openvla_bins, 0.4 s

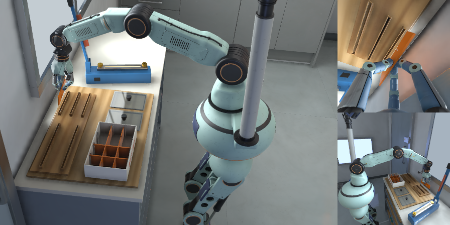R -468 -111 1764, -17 75 63, -98 -15 -9, 0, tips 0 -10 146, 5 4 146, -5 4 145. Base. Camera 1184, 7 -77 -64

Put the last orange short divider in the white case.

154 122 94 136 88 93 59 128 128 128 128 128 128 128 128 128 128 128 128
